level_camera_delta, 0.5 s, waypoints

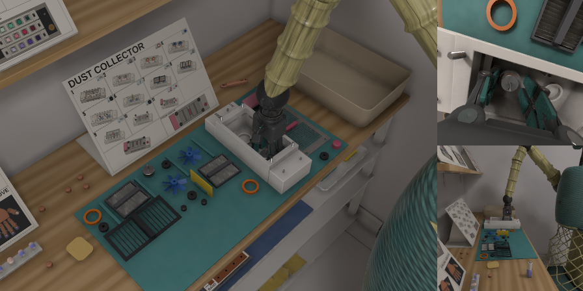R 134 1086 910, 0 100 0, -66 0 75, 48. Base. Camera 1124, 0 76 65, 100 0 0

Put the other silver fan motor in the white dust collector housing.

R491419498500500500501 B500500500
